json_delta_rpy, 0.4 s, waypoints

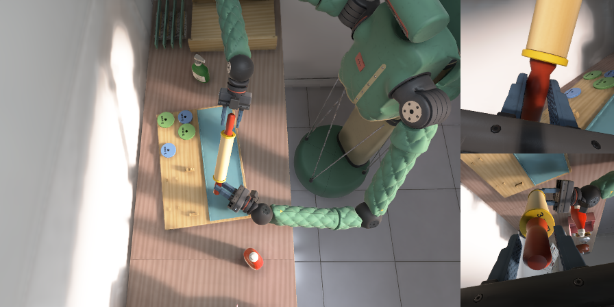R 736 25 425, 41 48 -78, -86 50 -14, 43. L 853 166 199, 57 -80 20, -56 -56 -61, 27. Base. Camera 875 544 1607, -8 -33 -94, -93 37 -5

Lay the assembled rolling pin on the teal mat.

{"right": {"position": {"x": 0.0, "y": 0.1, "z": -0.8}, "rotation": {"roll": 8.8, "pitch": 15.6, "yaw": -21.9}, "grip": 0.18}, "left": {"position": {"x": -0.1, "y": 0.1, "z": 0.4}, "rotation": {"roll": -0.3, "pitch": 0.1, "yaw": 0.0}, "grip": 0.00}, "base": {"forward": -0.1, "left": 0.0, "turn_left": 0.0}}
